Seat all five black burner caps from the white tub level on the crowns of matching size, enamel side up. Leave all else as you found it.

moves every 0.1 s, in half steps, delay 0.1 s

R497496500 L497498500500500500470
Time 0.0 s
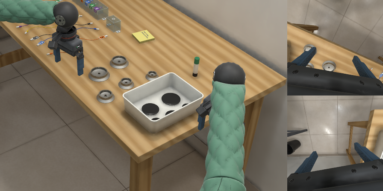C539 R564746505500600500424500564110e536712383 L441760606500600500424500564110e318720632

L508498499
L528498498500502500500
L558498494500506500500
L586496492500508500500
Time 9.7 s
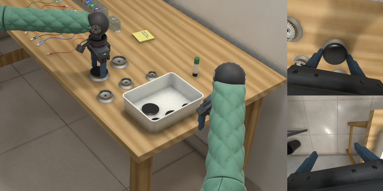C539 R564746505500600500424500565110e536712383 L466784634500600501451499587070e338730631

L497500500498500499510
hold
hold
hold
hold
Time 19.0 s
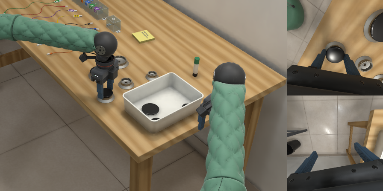C539 R564746505500600500424500565110e536712383 L475784600500600500550500586053e351732628

hold
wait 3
L498498499500500500520
hold
hold
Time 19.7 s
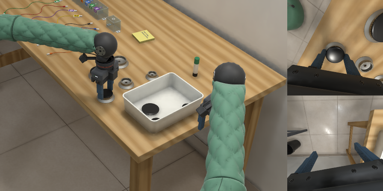C539 R564746505500600500424500565110e536712383 L475784600500600501550500586053e351732628

hold
hold
hold
L497478500
L497456500
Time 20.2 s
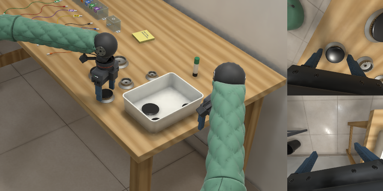C539 R564746505500600500424500565110e536712383 L475785600500600501550500586073e351732628

L500432497e515468495
L507422495
L534434485
L565458474
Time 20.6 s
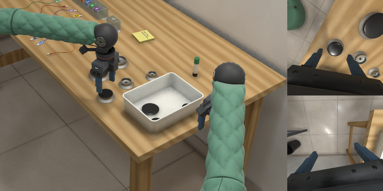C539 R564746505500600500424500565110e536712383 L475773599500600501550500586073e352726628

L589484463
R498498499 L598494460e606500456
L599498458e605498451
R496494499 L599494458e605502445
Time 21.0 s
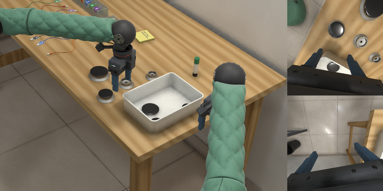C539 R564746505500600500424500564110e536712383 L493768593499600500550500586073e370723621

L585496462e596504446
L570498470e578506451
L549496479e559504461
R494496500 L529496488500500497500
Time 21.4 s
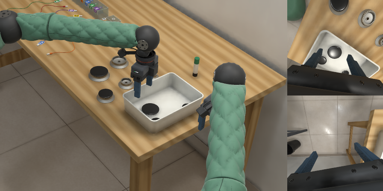C539 R564746505500600500424500565110e536712383 L511768585499600500550500586073e387722611

L515496495
L508498497
hold
R498496499 L501496498
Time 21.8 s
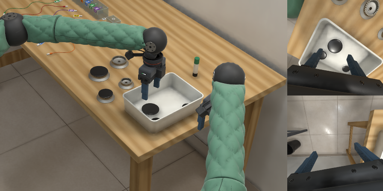C539 R564746505500600500424500565110e536712383 L516768583500600500550500586073e392722608

hold
L498496499
hold
hold
R497496500 L496516499
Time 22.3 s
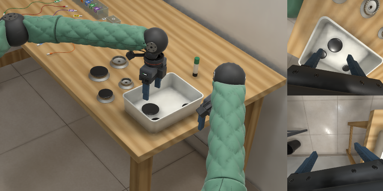C539 R564746505500600500424500565110e536712383 L517768583500600500550500586073e392722608

L496536499
L497560500
L498572499e514542493
L498564499
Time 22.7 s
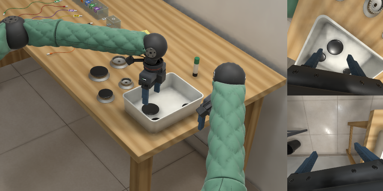C539 R564746505500600500424500565110e536712383 L517775583500600500550500586073e392726608

L496544499
L496524499
L496512499
L498504499
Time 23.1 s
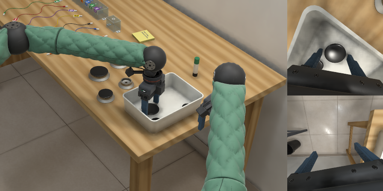C539 R564746505500600500424500565110e536712383 L517786583500600500550500586073e392732609

L498502499
hold
L497498500
hold
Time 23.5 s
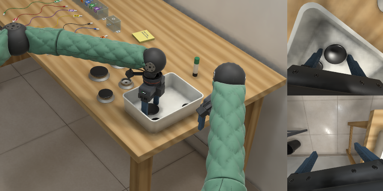C539 R564746505500600500424500565110e536712383 L517787583500600500550500586073e392732609

hold
L497496500500500500481
hold
hold
hold
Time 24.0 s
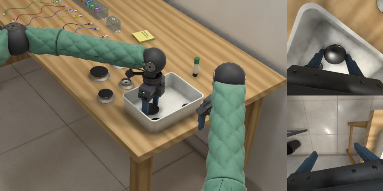C539 R564746505500600500424500565110e536712383 L517787583500600500550500586063e392732609

L497494497
L497478497
L497458500
L497428500
L495408506e512456489
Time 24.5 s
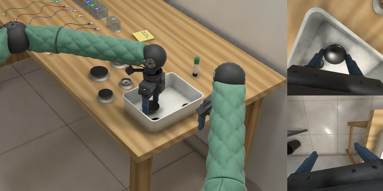C539 R564746505500600500424500565110e536712383 L517782583500600500550500586063e392731609

L485406527e500456497
L474426552
L465454578
L458476596
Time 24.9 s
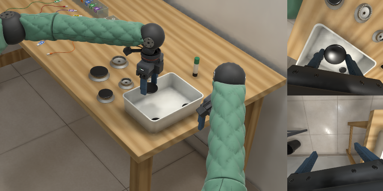C539 R564746504500600500424500565110e536712383 L514765590500600500550500586063e389722610

L455492599e466504521
R497496500 L454494597e467502520
L454494597e469506518
L455498599e474508515
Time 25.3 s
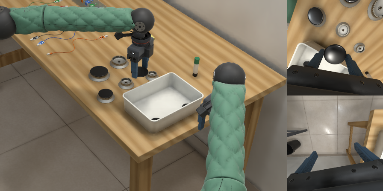C539 R564746505500600500424500565110e536712383 L505764611500600500550500586063e379721616

L457500597
L455500596
L455504599
L455510599
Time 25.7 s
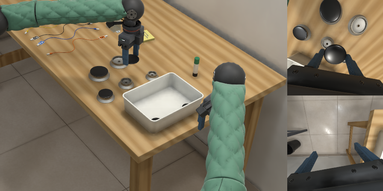C539 R564746505500600500424500564110e536712383 L496765632500600500550500586063e370722621

L458518593e492514506
L457524587e488514505
L466532571
L476538550
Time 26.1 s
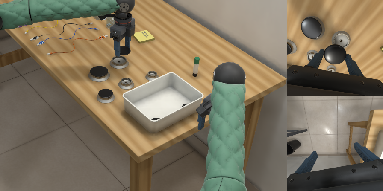C539 R564746505500600500424500565110e536712383 L487770651500600500550500586063e364723624

L485532527
L492524512
L496510502
L497506500
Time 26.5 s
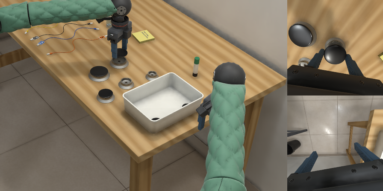C539 R564746505500600500424500565110e536712383 L485777656500600500550500586063e362728625

hold
L498500499
hold
L496498499
hold
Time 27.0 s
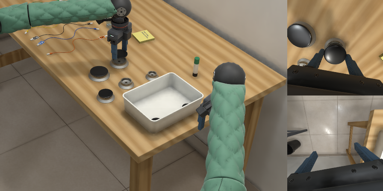C539 R564746505500600500424500565110e536712383 L485777656500600500550500586063e362728625

hold
L498510499
L496522499
L496526499
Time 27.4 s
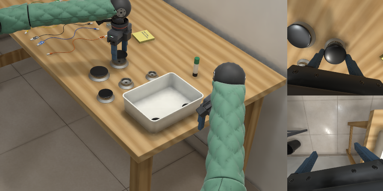C539 R564746505500600500424500565110e536712383 L485779656500600500550500586063e361729625

L497518500
L497512500
L497506500
L497504500
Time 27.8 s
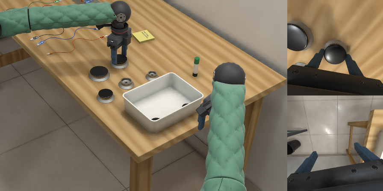C539 R564746505500600500424500565110e536712383 L485784656500600500550500586063e361732625

L498502499
hold
hold
L497500500501500498510
hold
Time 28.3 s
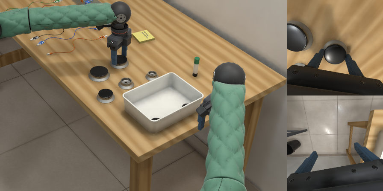C539 R564746505500600500424500565110e536712383 L485784656500600500550500586063e361732625

hold
L496500499500500500500
L496496499
Le519500493
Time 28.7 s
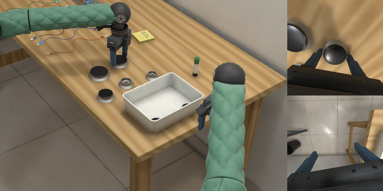C539 R564746505500600500424500565110e536712383 L485785656500600500550500586073e361733625

hold
hold
hold
L497478500
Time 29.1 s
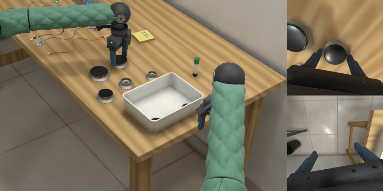C539 R564746505500600500424500565110e536712383 L485785656500600500550499586073e361731625

L500458497
L504440483
L511438462500498500500
L525446434e534480485
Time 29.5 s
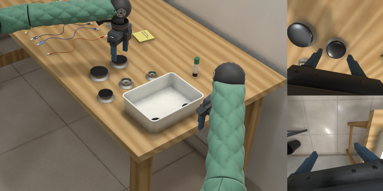C539 R564746505500600500424500565110e536712383 L486776654500600501550499586073e361729625

L535462409e547484482
L540474398500498500500e547490479
L537484398
R497496500 L539488396500498500500
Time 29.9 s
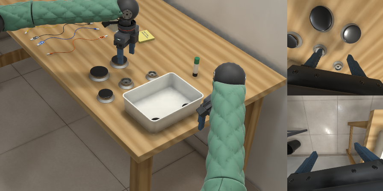C539 R564746505500600500424500565110e536712383 L493769636500600501549499587073e366724623

L540488395
L539492396497498500500e557504473
L540494395497496500500e560502470
L541494396e563502467
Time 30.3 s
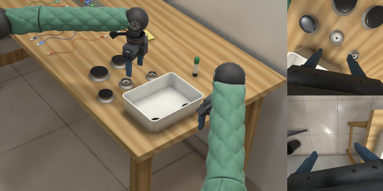C539 R564746505500600500424500565110e536712383 L502768614500600500547500588073e374723619

L540498398500498500500e565506464
L540496395500498500500
L539496396
L539496399500498500500
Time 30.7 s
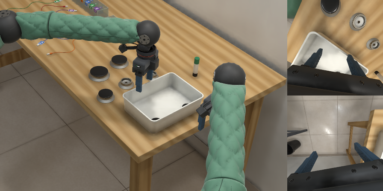C539 R564746505500600500424500565110e536712383 L511768592500600500546500589073e385722613

L539498396e570504452
L534496408498498499500e558502457
L528496424
L517498449
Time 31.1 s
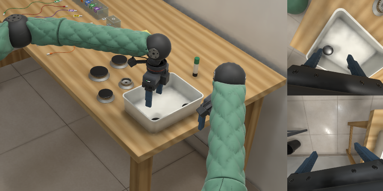C539 R564746505500600500424500565110e536712383 L520768572500600500544500590073e396722605

L510496467
L504496483
L502496488
L501496493
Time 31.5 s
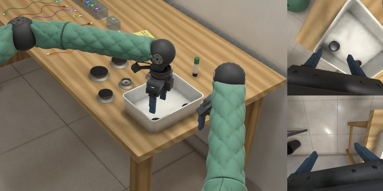C539 R564746505500600500424500565110e536712383 L522768566500600500544500590073e400722602

L498496496
hold
hold
hold
L498516499500498500482
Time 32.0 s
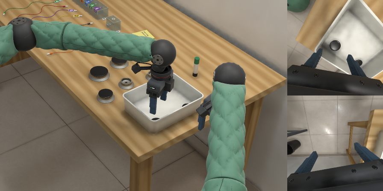C539 R564746505500600500424500565110e536712383 L522768565500600500545500590073e401722601

L498536499
L497560500500500500500e511536493
L497572500
L496562499
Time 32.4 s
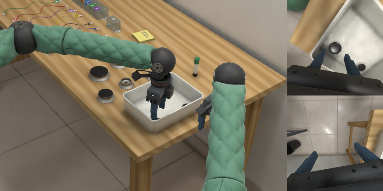C539 R564746505500600500424500565110e536712383 L523777565500600500544500590055e401726602

L496546499
L497524500
L498512499
L498506499
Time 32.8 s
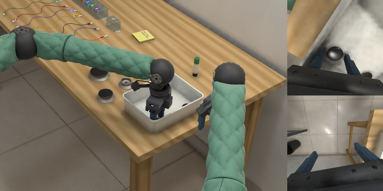C539 R564746505500600500424500565110e536712383 L523786565500600500544500590055e401732602

hold
hold
L496498499
hold
hold
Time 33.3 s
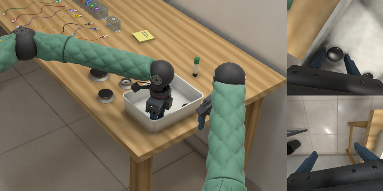C539 R564746505500600500424500565110e536712383 L523787565500600500544500590055e401733602

L497496500500500500481
hold
hold
hold
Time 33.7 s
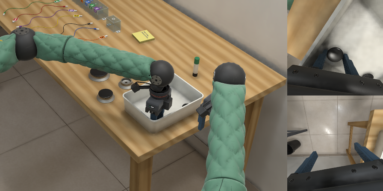C539 R564746505500600500424500565110e536712383 L522788565500600500544500590046e401733602

L497492500
L497478500
L496458502
L491430511e504468495
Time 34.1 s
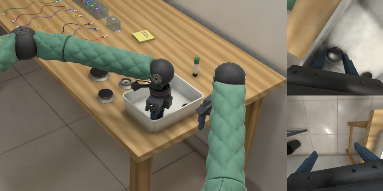C539 R564746505500600500424500565110e536712383 L522785565500600500544500590046e401732602

L485412524e497458500
L474416549e482466511
L463438568e469480521
L456464586
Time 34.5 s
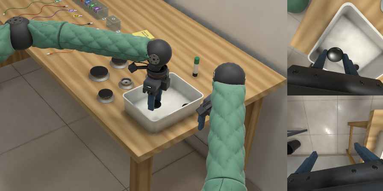C539 R564746505500600500424500565110e536712383 L519769572500600500544500590046e397723604

L449484593
L448494595
L449496593e458506527
L451500592e461506524
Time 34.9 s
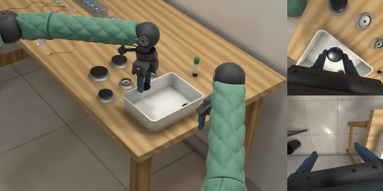C539 R564746505500600500424500565110e536712383 L509767591500600500544501590046e385722613

L449504593e458510525
L449512593e456518523
L453520589e466518518
L462530573503500500500
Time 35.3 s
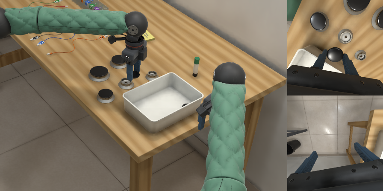C539 R564746505500600500424500565110e536712383 L499769611500600500544500590046e374723619

L473532548
L484526525
L491522513
L496512505
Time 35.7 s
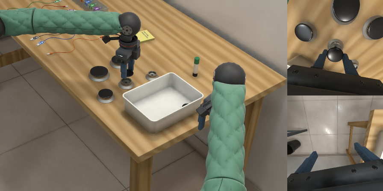C539 R564746505500600500424500565110e536712383 L494776620500600501544499590046e367726622

L496506502
L497502500
hold
hold
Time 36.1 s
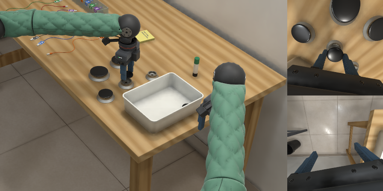C539 R564746505500600500424500565110e536712383 L494778621500600501544499590046e367728623

L496498499
hold
hold
L496508499
L493520499
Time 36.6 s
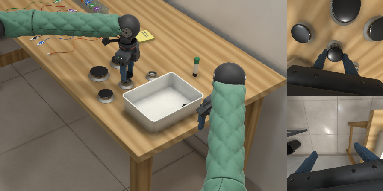C539 R564746505500600500424500565110e536712383 L494778621500600501544499590046e367728623

L494526500
L496522499
L498514499
L498506499
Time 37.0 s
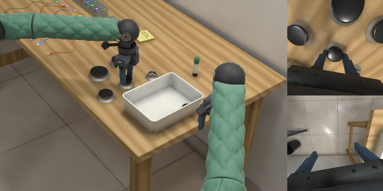C539 R564746505500600500424500565110e536712383 L493783621500600501544499590046e366731623

L498502499
L498502499
hold
hold
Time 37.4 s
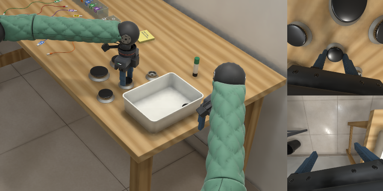C539 R564746505500600500424500565110e536712383 L493785621500600501544499590046e366732623

L497498500500500500510
hold
hold
hold
hold
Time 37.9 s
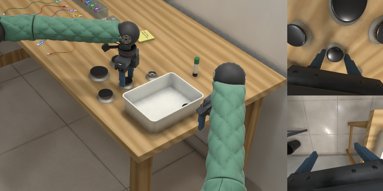C539 R564746505500600500424500565110e536712383 L493785621500600501544500590056e366732623

hold
L498476499
L501454496e521480491
L517428486500496500500e533468483
L536414476500490500500e552464473
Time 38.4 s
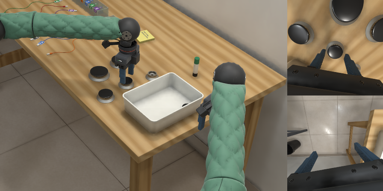C539 R564746505500600500424500565110e536712383 L494779620500600501544499590056e367730623

L561432463500486500500e576476460
L583454450500484500500e602484445
L591484443500484500500e609498438
L596492443500482497500e608502432
